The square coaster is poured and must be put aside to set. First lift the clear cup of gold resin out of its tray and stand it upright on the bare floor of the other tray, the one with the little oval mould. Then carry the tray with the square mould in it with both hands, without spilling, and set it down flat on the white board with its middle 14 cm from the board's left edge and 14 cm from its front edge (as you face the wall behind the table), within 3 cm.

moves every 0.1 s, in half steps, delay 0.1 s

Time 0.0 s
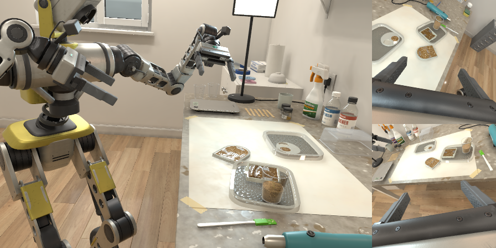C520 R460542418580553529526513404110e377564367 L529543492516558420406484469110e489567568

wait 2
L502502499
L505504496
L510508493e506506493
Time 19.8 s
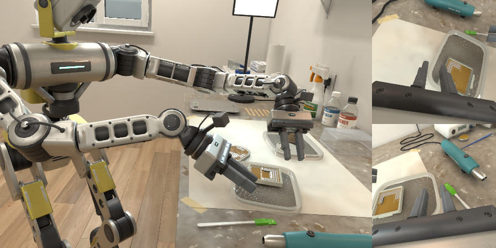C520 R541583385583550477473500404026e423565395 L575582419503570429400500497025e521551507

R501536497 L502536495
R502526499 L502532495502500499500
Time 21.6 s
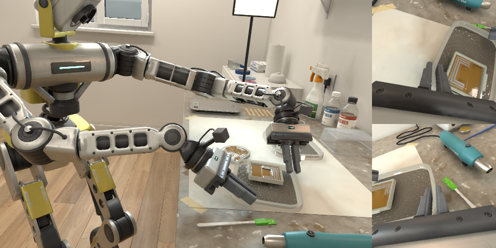C520 R541587385583550477473500404010e423565395 L575587418502571429400500496010e520552506

R500462500 L501462502
R498470501 L501470502
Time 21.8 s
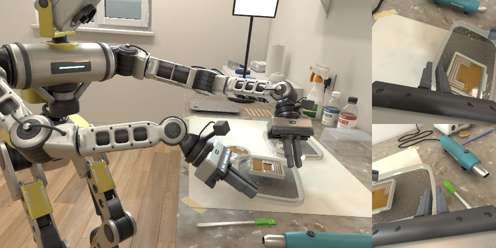C520 R541583384583550477473500404010e424564394 L575583418502571429400500496010e521550506

R498482501 L501480502
R499490498
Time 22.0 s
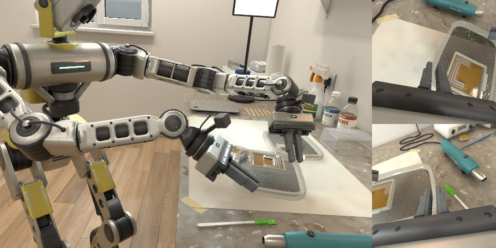C520 R541580385583550476473500404010e424563394 L575581418502571429400500497010e521549506

hold
hold
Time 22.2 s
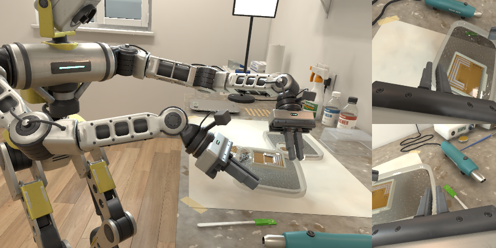C520 R541579385583550477473500404010e424563394 L575580418502571429400500497010e521549506

hold
R498500505 L500500509
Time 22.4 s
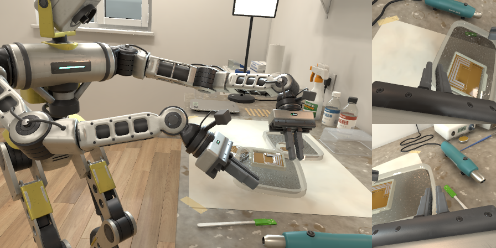C520 R541579385583550477473500404010e424563394 L575580418502571429400500497010e521549506

R498500514500498500500 L497500517500498500500
R497500526500496500500 L493500532500496500500
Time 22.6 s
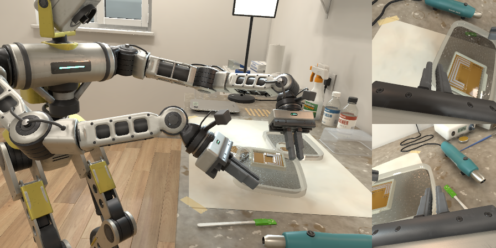C520 R541579385583550477473500404010e424563394 L575580419503571429400500496010e521549508

R495502536500494500500 L490500544500496500500
R494502549500494500500 L488500559500494500500
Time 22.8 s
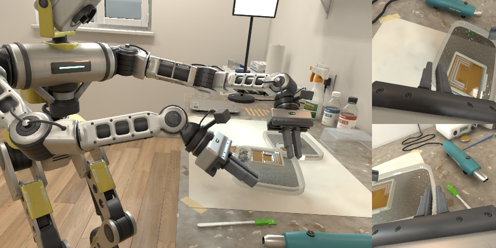C520 R541579388584550478475500403009e424564394 L574580423504571429400500495010e521550514

R493502561500492500500 L485500571500492500500
R492502572500490500500 L482500584500490500500
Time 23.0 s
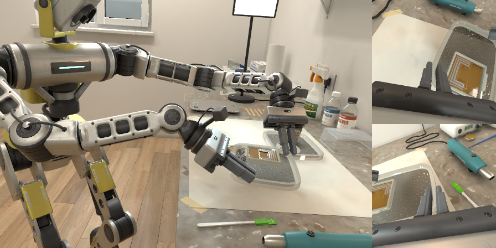C520 R540579396584550481478500402009e424565395 L572580431506571429400500491010e520551523

R491502579500488500500 L480500593500490500500
R492502586500488500500e503508512 L480500598500490500500
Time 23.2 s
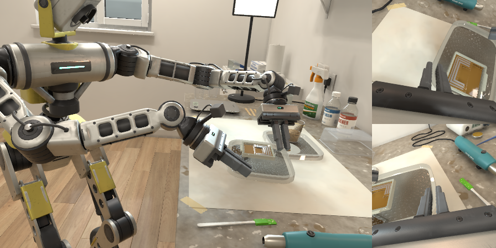C520 R540580402585550483481500402009e424567397 L571580438509570430401500488010e518550534

R492504586500488500500e505498506 L478502599501488502500
R492504586500488500500e508496507 L478500599503488501500
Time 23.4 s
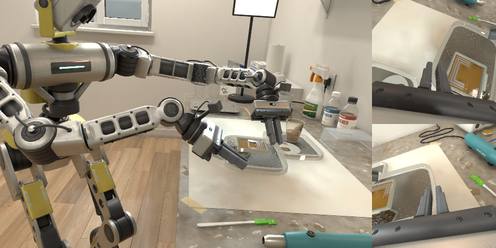C520 R539580411586550487485500401009e425567398 L569580448511570430401500484010e515548544

R492502586500488500500e511492508 L477500597503488501500
R492502586500488500500e511488510 L478500599500488500500
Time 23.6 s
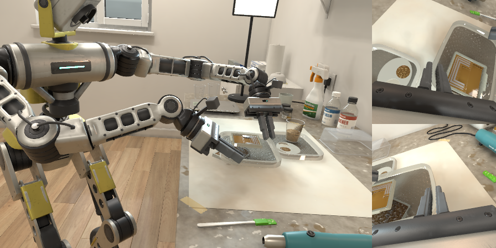C520 R539580420586550490489500401009e426566399 L566581459514571431402500480010e510544554

R492502586500486500500e512480507 L477500597500488500500
R492502586500488500500e517478512 L477500597501490502500
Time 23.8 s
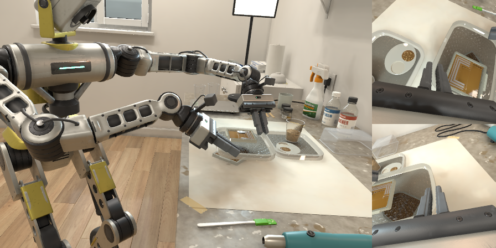C520 R538580431586550495494500400009e427564400 L563581471518570431403500475010e504538562

R492504586500488500500e516488519 L477500597501490502500
R492502587500488500500e520482524 L477500597503488501500
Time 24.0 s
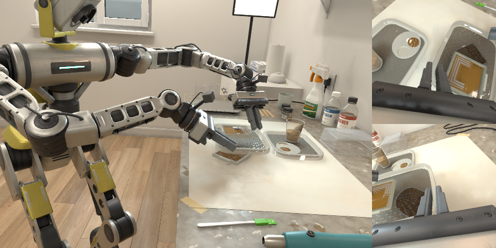C520 R537580438586550498497500400009e429562402 L562581479520570431404500472010e498532568

R492502586500488500500e518482525 L477500597503488501500
R492504586499488498500e518490529 L476502595501488502500
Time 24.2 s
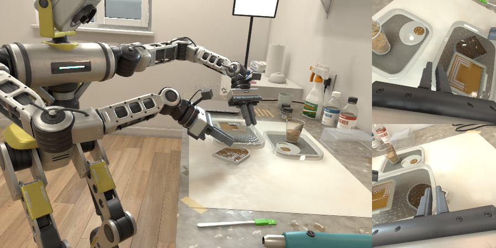C520 R537581447586550501501501400009e431560405 L559581489523570433405500468010e491526573

R492506583499488498500e519488531 L477506592502490499500
R493510574500488500500e517484527 L479510583502490499500
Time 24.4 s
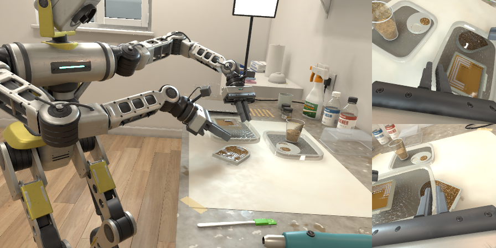C520 R536581456586550505505501400009e433559408 L557582499526570434407500464010e485523577

R494516562498490501500e513492527 L482516570501492502500
R494522549500492500500e507508525 L486522555503494501500
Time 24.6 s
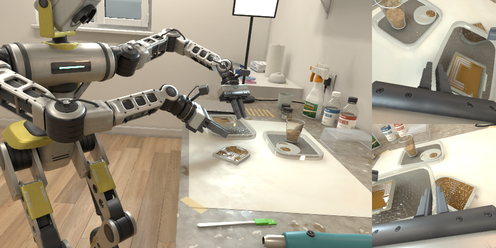C520 R535582463586550508509500400009e435558411 L555583507528570434408500461010e480522579

R497526537500494500500e503512521 L491524542503494501500
R498526523 L495524527
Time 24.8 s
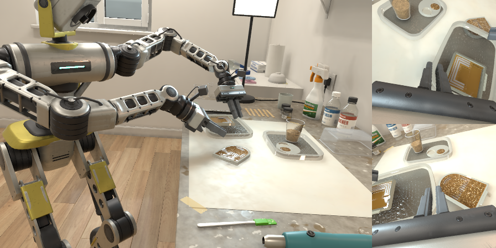C520 R535585468586550510511500401009e435559413 L554585512529570435409500459010e477522580

R498524514 L497524517
R498522505499498498500 L499522507
